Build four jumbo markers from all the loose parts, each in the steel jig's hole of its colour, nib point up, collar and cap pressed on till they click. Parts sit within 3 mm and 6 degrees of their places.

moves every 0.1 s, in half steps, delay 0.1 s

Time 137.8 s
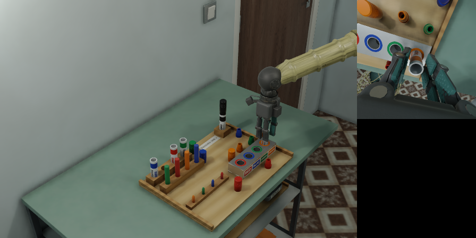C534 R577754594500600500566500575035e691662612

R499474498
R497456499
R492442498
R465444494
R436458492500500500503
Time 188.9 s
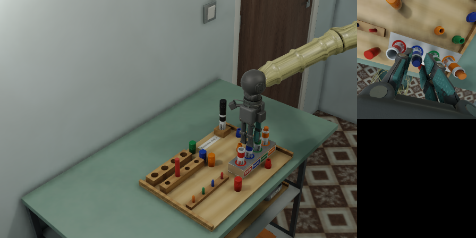C534 R559746574500600500566500575026e670657610

R500498500
R500488500
R496478497
R485468493
R466464489
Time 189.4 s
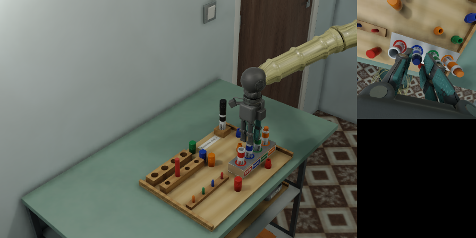C534 R559743574500600500567500575026e670656610

R439470481
R416482475500502500503
R404492470e406502478
R401498470
R401502470
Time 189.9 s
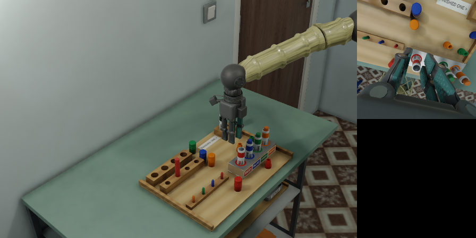C534 R536738567501600499567500574029e648653604

R401506470
R401508470
R400508468
R401510470
R402510471
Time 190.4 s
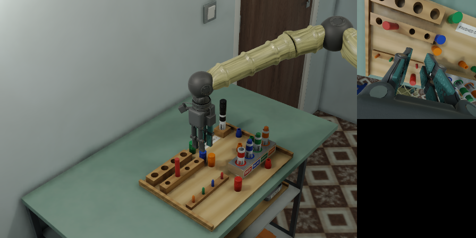C534 R513739559501600499567500574029e628655595

R413514474
R427514478
R451512486
R473512492
R489508497
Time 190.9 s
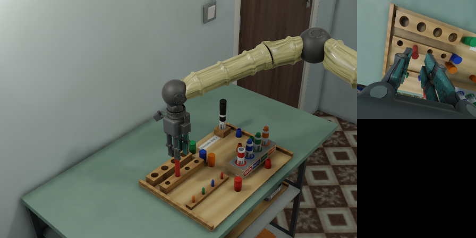C534 R494743553501600499567500574029e608660584

hold
hold
hold
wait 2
R501498502
hold
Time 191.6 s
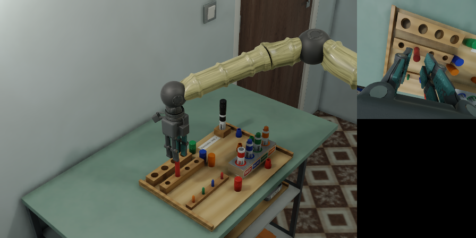C534 R493744553500600500567500574029e607661583

hold
hold
R499512498
R499522498
R500528500
R500526500
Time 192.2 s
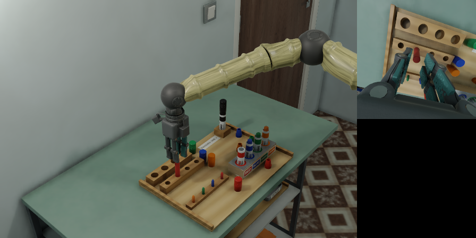C534 R493746553500600499567500574029e607662583

R502516499
hold
R500500500
R500500500500500500481
hold
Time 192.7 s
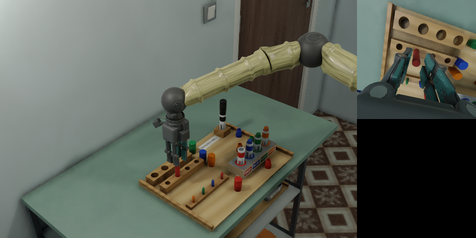C534 R493749553500600500567500574029e607664583

hold
hold
R499498498
R499490498
R500476500500500500497
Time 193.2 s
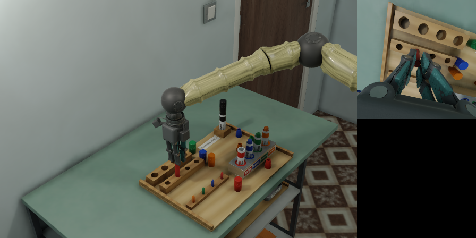C534 R493749553500600499567500574013e607663583

R502452499500500500497
R504432500500500500497
R521418505502500499497
R542414507500500500497
R565428510500500500497
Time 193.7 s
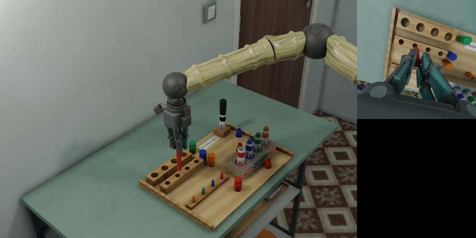C534 R497731554500600500567500574013e613654585

R581446515499500498497
R594462517499500498497
R598474517499500498497
R601484518499498498497
R602488520499500498497
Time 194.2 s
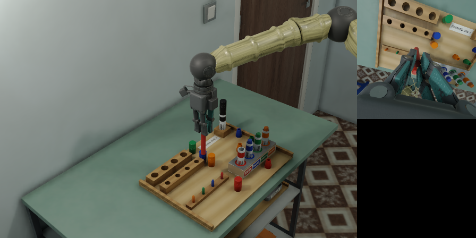C534 R519721558500600500567500574013e630647594

R602494520499500498497
R601494518499500498497
R593498515499500498497
R577500512501500497497
R552506508501500497497
